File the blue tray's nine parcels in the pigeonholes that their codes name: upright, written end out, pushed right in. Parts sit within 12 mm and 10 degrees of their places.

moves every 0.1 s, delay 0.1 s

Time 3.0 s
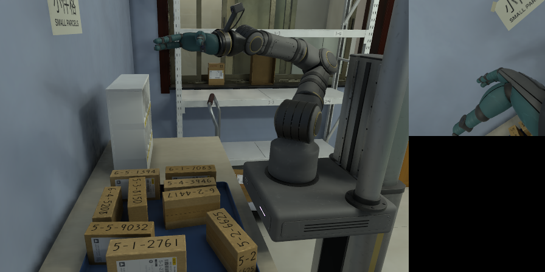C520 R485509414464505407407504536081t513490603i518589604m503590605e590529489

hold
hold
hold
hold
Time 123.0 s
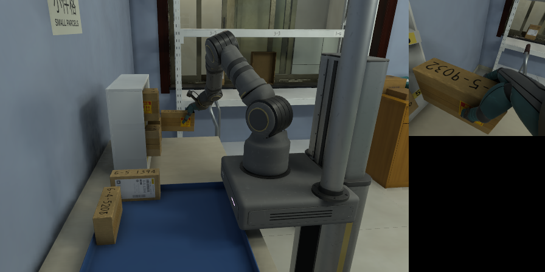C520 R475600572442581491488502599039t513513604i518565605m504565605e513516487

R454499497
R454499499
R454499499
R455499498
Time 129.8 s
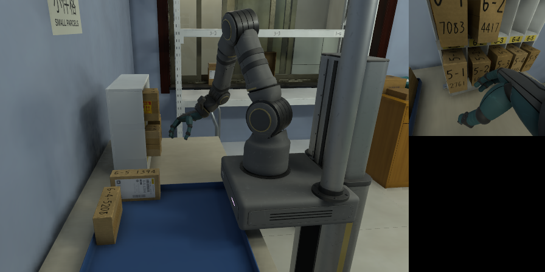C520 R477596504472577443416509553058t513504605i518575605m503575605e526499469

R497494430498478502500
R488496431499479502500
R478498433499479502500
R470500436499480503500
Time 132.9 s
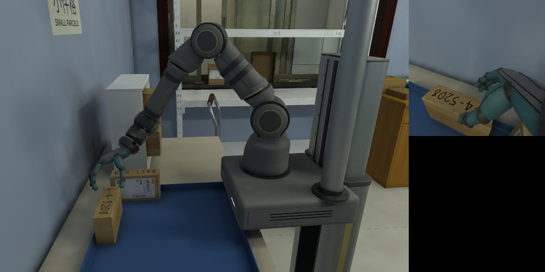C520 R434607430509576436401500487058t513504604i518575605m503575605e500511456

R500531498t500502500i500497500m500498500
R500525500t500504500i500497500m500498500
R500520500t500511500i500492500m500495500
R499513500t500504500i500495500
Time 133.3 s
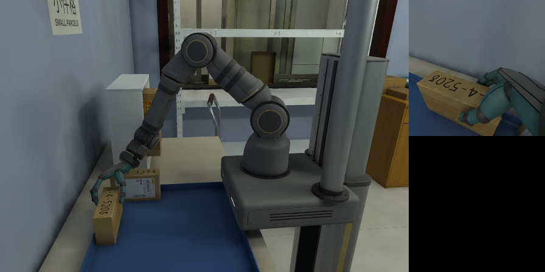C520 R434617429509577437401500486050t513509605i518571605m503572605e495517457

R500507500t500499500i500495500m500495500
Ri500501500m500495500
Ri500501500m500495500
Rt500505500i500497500m500499500
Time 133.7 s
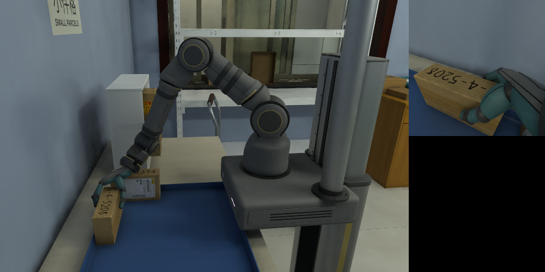C520 R434620429509577437401500486045t513509605i518567605m503567605e494518457

Rt501515498i499490499m500497499
Rt501524495i499485497m500494498
Rt501525495i499484497m500492498
Rt501525494i500483497m500490498
Rt502525494
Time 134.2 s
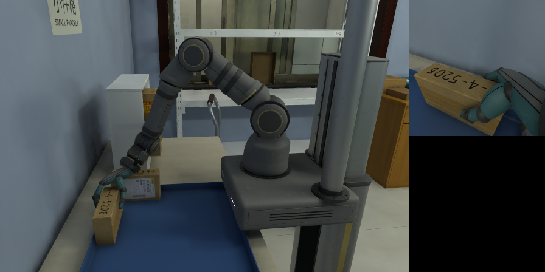C520 R434620429509577437401500486041t513512604i517566605m503566605e494518457

R499494501
R499482500
R500467500
R500452500
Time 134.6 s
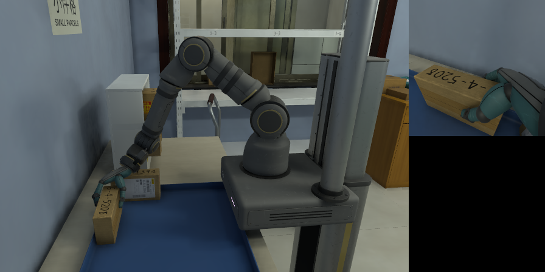C520 R434617429509577437401500486040t513513604i518565605m503566605e497515457

R502446503
R505448508
R512454519499501500500
R521460532499502500500
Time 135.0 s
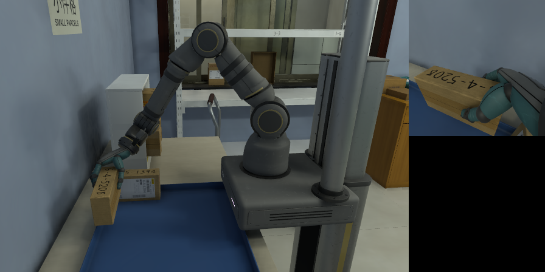C520 R435600430509577437401500486040t513513604i518565605m503566605e507505455

R528465543499506500500
R534470551498510499500
R537475554497515498500
R539478556497518498500
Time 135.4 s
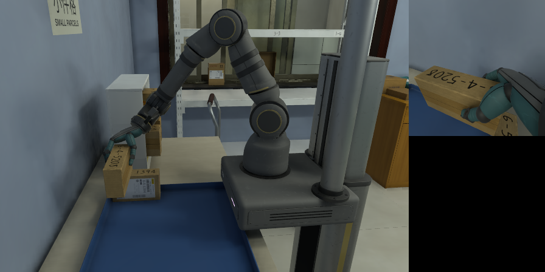C520 R444589444504576435400500494040t513513604i518565605m503566605e520499457

R540480556497520498500
R540482556497520499500
R541484555497521499500
R542485555497522499500
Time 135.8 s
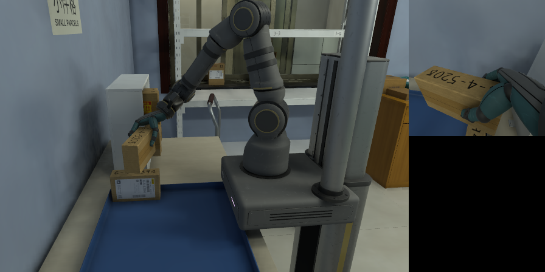C520 R455582460492574434401502514040t513513604i518565605m503566605e531495457

R543486555497523498500
R543487555498523498500
R543488555498523498500
R543489555499524499500
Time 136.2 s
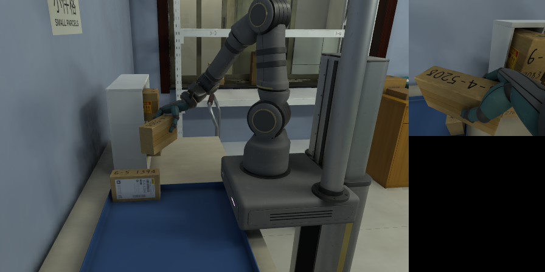C520 R468577479476572435408504539040t513513604i518565605m503566605e542494455

R542490555499524499500
R540490555500524500500
R536490555500524500500
R532490555500524500500
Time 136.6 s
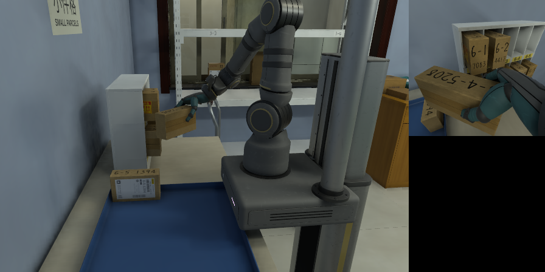C520 R482574497459572443422505562040t513513604i518565605m503566605e548494452

R528490555500524500500
R523491555501524500500
R516491555501524501500
R509492556502525501500
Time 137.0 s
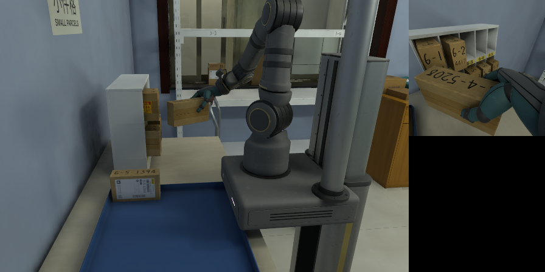C520 R492571516445572457442505581040t513513604i518565605m503566605e548494453

R502492556502525502500
R495493555502525502500
R489493555502523502500
R483493556502520502500
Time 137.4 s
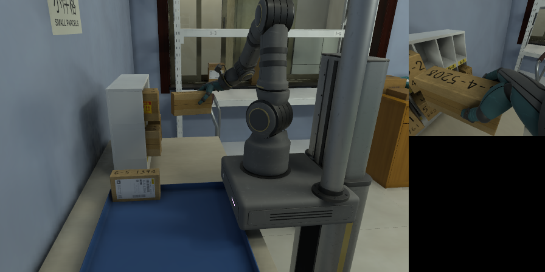C520 R493568535434571475467502594040t513513604i518565605m503566605e544494458

R480493551501515501500
R479495541501509501500
R483497527501505501500
R489498514
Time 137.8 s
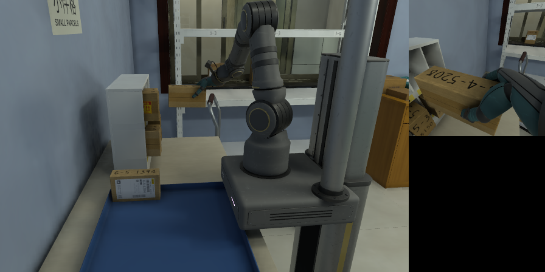C520 R487566554430570489486501599040t513513604i518565605m503566605e534497466

hold
hold
hold
hold
hold
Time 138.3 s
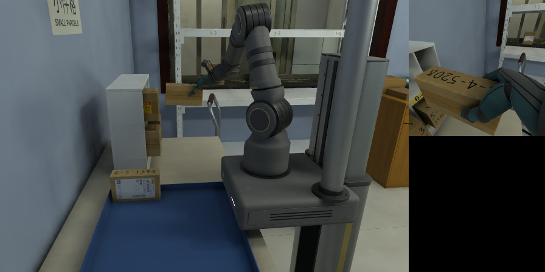C520 R485565557429570491487500599040t513513604i518565605m503566605e533497467

hold
R499500499
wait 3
R492499499499501499500
R484499498
R472499496
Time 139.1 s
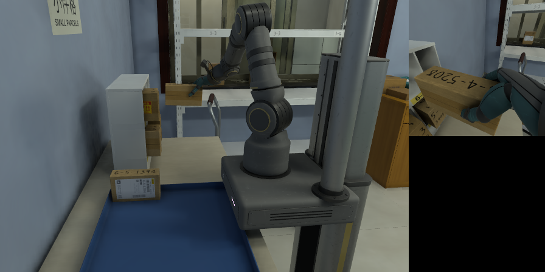C520 R484566556429570491488501599040t513513604i518565605m503566605e533497467

R463500496
R458500495
R456500495
R456499495
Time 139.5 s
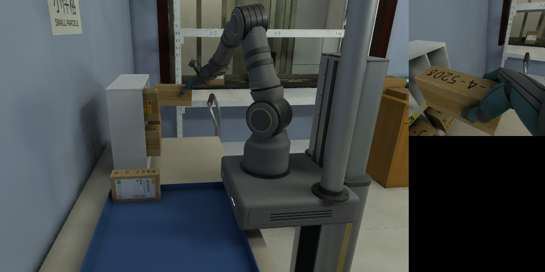C520 R473566555430571491488501599040t513513604i518565605m503566605e530498467

R456499495
R455499495
R456500496
R459500496
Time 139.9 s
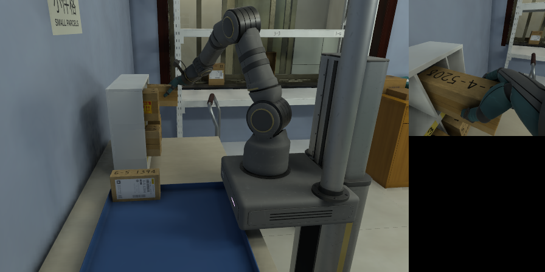C520 R458566553430571491488501599040t513513604i518565605m503566605e525499467

R464500496
R473500497
R481501497
R490501499
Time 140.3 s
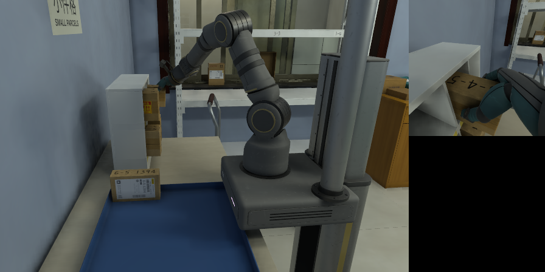C520 R447566552430570491488501599040t513513604i518565605m503566605e519502468

hold
hold
hold
R499500500
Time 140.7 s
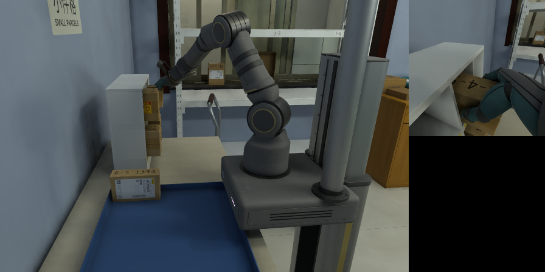C520 R445566552430570491488501599040t513513604i518565605m503566605e518502468

hold
Rt501513498i499491499m500495499
R500498500t499500500i500499500m500499500
R500497500t500499500i500501500m500501500
R500494500t500499500i500502500m500502500
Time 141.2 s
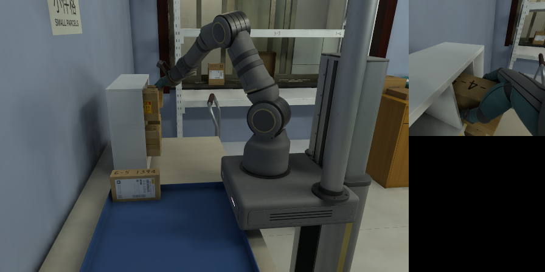C520 R445566552430570491488501599043t512510605i518566606m503566605e518502468

R500494500t501500500i500502500m500502500
Rt501499500i500503500m500503500
Rt501494500i500507500m500506500
R499499500t500495500i500508500m500505500
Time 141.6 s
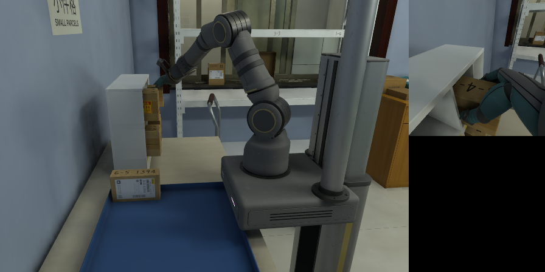C520 R445565552429570491488501599047t513509605i518568605m503569605e518502468

Rt500497500i500508500m500502500
Rt500501500i501509499
R501500501t500501500i501509499
R510499502i501509499
R522499504i501509499
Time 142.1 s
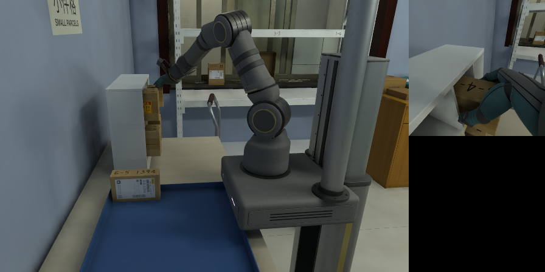C520 R445564552430570491488501599054t513505605i517571605m503573605e518502468

R538499505i501500500
R548499505i500496501
R551499505i500495501
R547500503500499500500
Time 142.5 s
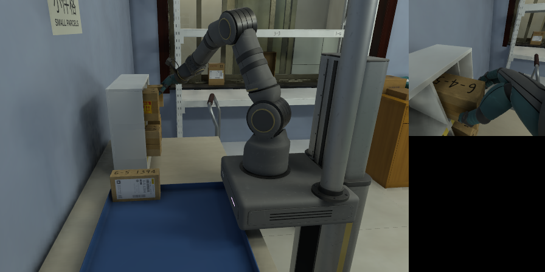C520 R455564553429570491488501599056t513506605i518576605m503573605e523500467

R534502497500493500500
R520505490500486499500
R503507485500480499500
R489507483500479499500i500499500
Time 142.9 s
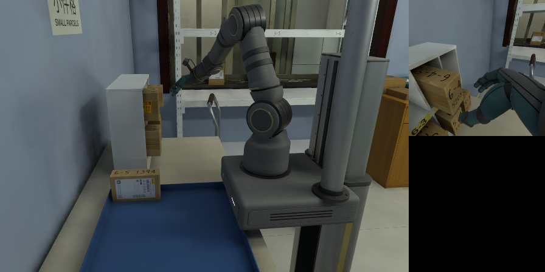C520 R468564553430570487482501598055t513506605i518573606m503573605e528498467

R478504487500485500500
R471502491
R471500495499497500500
R477500497
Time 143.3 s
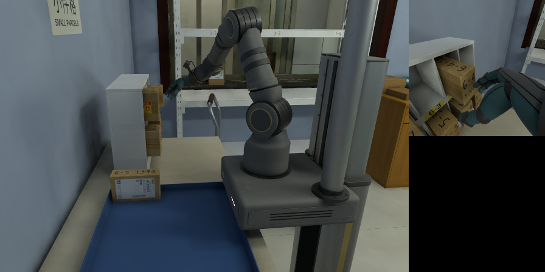C520 R464566548434571474464501593054t513506605i518573606m503573605e526500469

R486500499
R493500499
hold
Ri500502500
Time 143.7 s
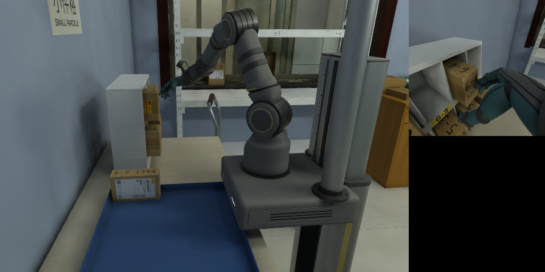C520 R458566547434571473463502593054t513506605i517571605m503573605e524500470

Ri501503500
hold
R502500500t500499500i501505500m500502500
R511500501i501506500
R519503498501500499500
R523507493501501498500t500499500i500501500
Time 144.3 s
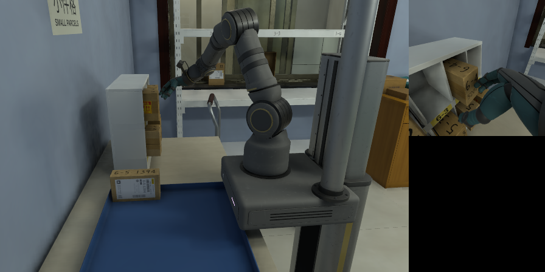C520 R459566547434570473463502593056t513505605i518575605m503574605e524500470

R523513482503503495500i500498500
R522521471505506490500
R520526463506508485500
R518529459507510482500
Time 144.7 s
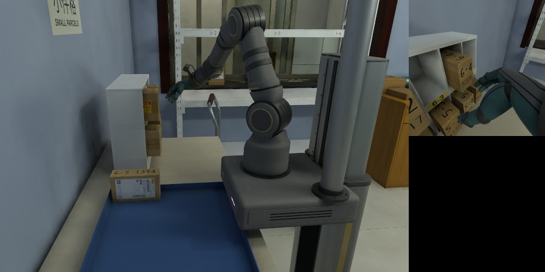C520 R467570543437574477466500594058t513505605i518575605m503574605e529497466

R515527461507510482500
R513524466506509483500
R510520472505507486500
R508518475504507487500
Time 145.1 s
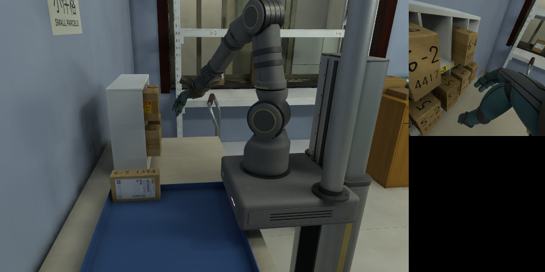C520 R473579530451587490477498597057t513504605i518575605m503574605e538494457

R508521469504508484500
R508525462503509481500
R507526455503509478500
R505525452503509477500
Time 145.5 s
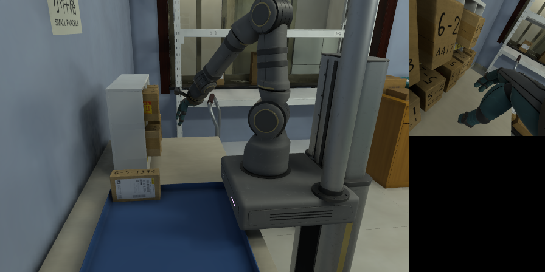C520 R476586521466594499486496599057t513504605i518575605m503574605e542494454

R499521450503508476500
R494517449502507476500
R487511449501505476500
R482507449500504475500
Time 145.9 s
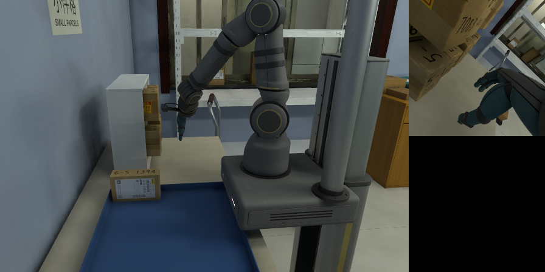C520 R478594504492600504494495600057t513504605i518575605m503574605e537494453

R477504451499503475500
R472503453499502475500
R468502457499500475500
R464502461499499475500e447525496
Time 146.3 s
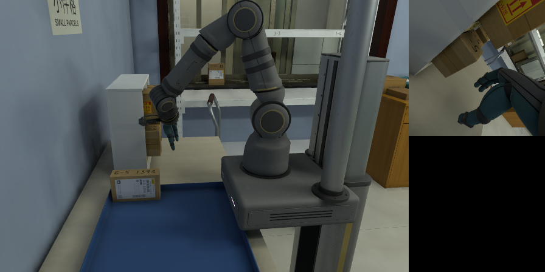C520 R472596488520598505497496600057t513504605i518575605m503574605e523497451

R462502465499498475500
R459502467499498476500
R455502468499497477500
R450502468499496479500
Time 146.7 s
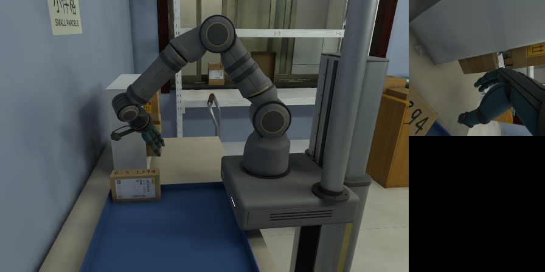C520 R459596474551586505494498600057t513504605i518575605m503574605e501510448

R446503467499497485500
R445503468
R453503473
R464502480
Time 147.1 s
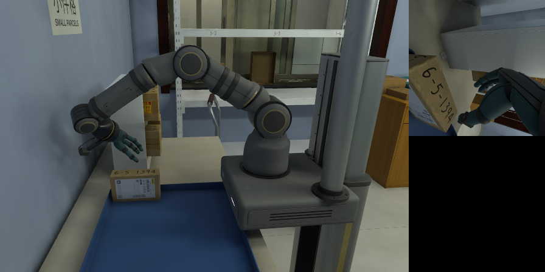C520 R444596464564576506491500600057t513504605i518575605m503574605e489525444

R478501489
hold
hold
hold
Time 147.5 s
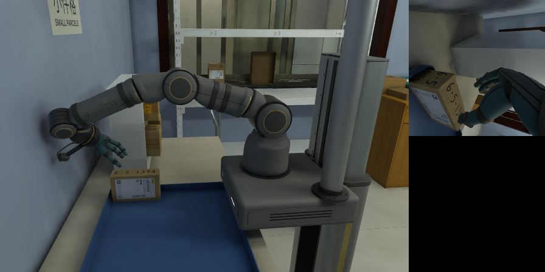C520 R435597459564576506491500600057t513504605i518575605m503574605e483537441

R500500500500500500500
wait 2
R500499501
R502504501
R506513502
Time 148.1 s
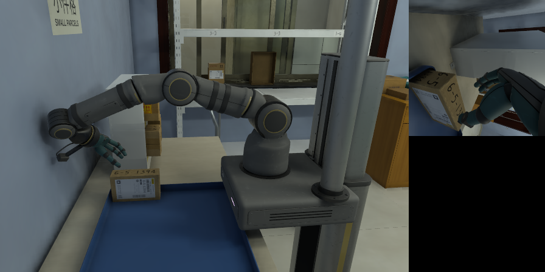C520 R434597458564576506491500600057t513504605i518575605m503574605e483537441

R509523502
R511532502500499500500
R509534501t500502500i500499500m500499500
R506532501t500510500i500494500m500497500
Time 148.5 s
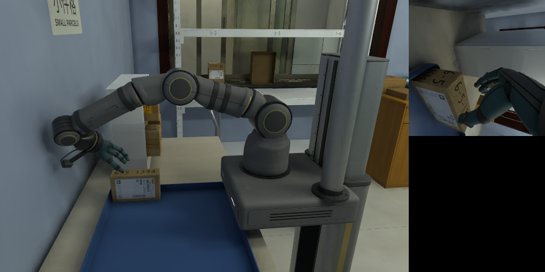C520 R437604459564576506491500600057t513504605i518575605m503574605e483537441

R503526501t500504500i500496500m500496500
R501522501t500506500i500496500
R500516500t500501500
R500510500t500504500i500495500m500495500
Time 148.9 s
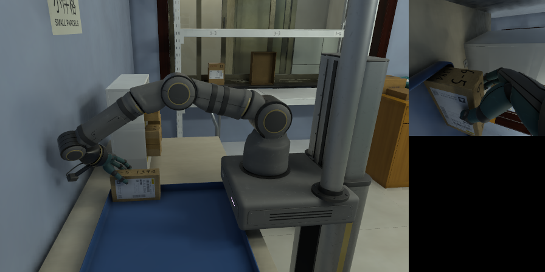C520 R438613459564576506490500600048t513510605i518570605m503571605e482540441

Ri500495500m500495500
Rt500499500i500501500m500495500
Rt501505500i500497500m500499500
Rt501515498i500491499m500497499
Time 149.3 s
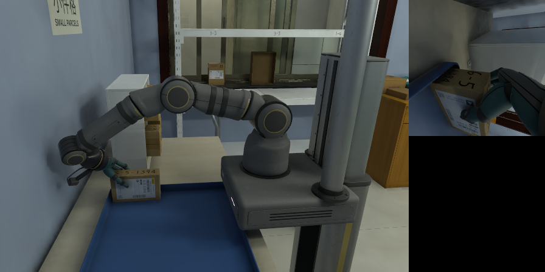C520 R438616459564576506490500599043t512512605i518567606m503567606e482542441

Rt502524494i500485497m500494498
R500500501t502525494i499485497m501492498
Rt502525494i499483497m501490498
hold
hold
Rm500491498
hold
R501500501
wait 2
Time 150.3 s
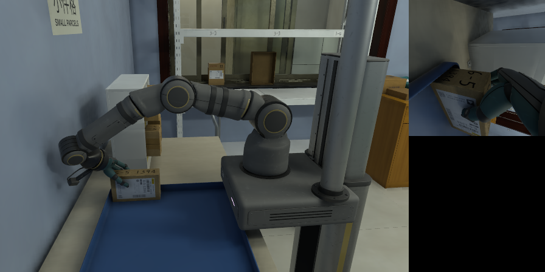C520 R438616459564576506490500599039t512514605i518566605m503566605e482542441

hold
hold
R500488500
R500474500e504485504
R500460500
